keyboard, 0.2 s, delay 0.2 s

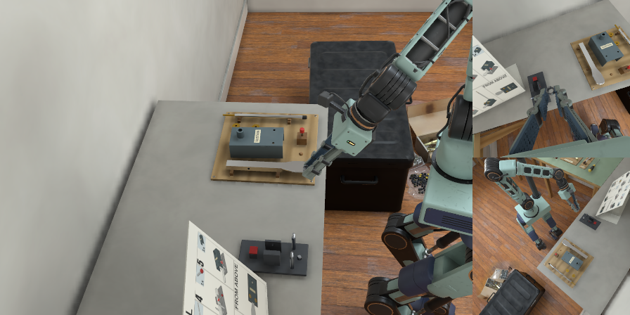R 97 882 835, -52 85 10, 20 1 98, 17. Base. Camera 1957, -6 71 71, 100 9 0

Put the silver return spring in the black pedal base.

> a4 f8 s5 q1 j1 x6
